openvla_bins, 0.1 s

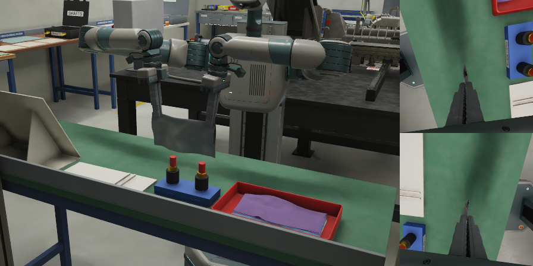R -151 -71 1573, 8 96 26, 46 -27 85, 3. L 34 -36 1485, -13 92 36, -46 26 -85, 2. Base. Camera 645, 1 -94 -34

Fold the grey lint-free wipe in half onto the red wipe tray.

138 130 122 128 128 128 7 138 130 122 128 128 128 6 128 128 128
